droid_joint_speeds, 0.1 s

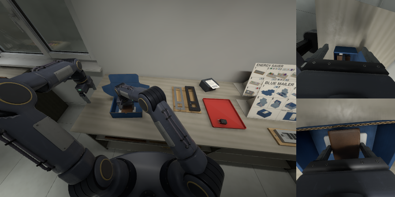R joints -43 77 -11 53 -5 63 41, 508 175 838, 0 0 -100, -3 100 0, 93. L joints 21 25 9 78 -24 73 -95, 500 386 1015, 2 0 -100, 100 2 2, 110. Torso joints 506. Base. Head 0 50. Camera 50 2 1515, 64 0 -77, 0 -100 0

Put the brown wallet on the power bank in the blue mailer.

[0.00, 0.00, 0.00, 0.00, 0.00, 0.00, 0.00, 0.10, 0.00, 0.00, 0.00, 0.00, 0.00, 0.00, 0.00, 0.00, 0.000, 0.000, 0.000, 0.00, 0.00, 0.00]
